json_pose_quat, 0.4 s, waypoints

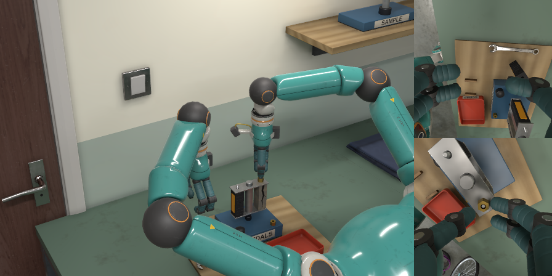R 474 -33 1077, -1 0 -100, 71 -71 -1, 16, tips 0 -17 146, 12 16 146, -12 16 147. L 431 232 1110, 0 0 -100, 97 -26 0, 45, tips 0 32 129, 12 -30 131, -12 -30 131. Base. Camera -500 986 1962, 67 -57 -49, -65 -76 -1
{"right": {"position": [0.474, -0.033, 1.077], "rotation": [0.003, -0.924, -0.383, 0.003], "gripper": 0.016, "thumb": [0.000, -0.017, 0.146], "index": [0.012, 0.016, 0.146], "middle": [-0.012, 0.016, 0.147]}, "left": {"position": [0.431, 0.232, 1.110], "rotation": [0.003, -0.792, -0.610, 0.000], "gripper": 0.045, "thumb": [0.000, 0.032, 0.129], "index": [0.012, -0.030, 0.131], "middle": [-0.012, -0.030, 0.131]}, "base": [0.000, 0.000, 0.000]}

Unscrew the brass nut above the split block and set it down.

{"right": {"position": [0.474, -0.032, 1.072], "rotation": [0.004, -0.983, -0.184, 0.002], "thumb": [0.000, -0.017, 0.145], "middle": [-0.012, 0.016, 0.146]}, "left": {"index": [0.012, -0.031, 0.131], "middle": [-0.012, -0.031, 0.131]}}
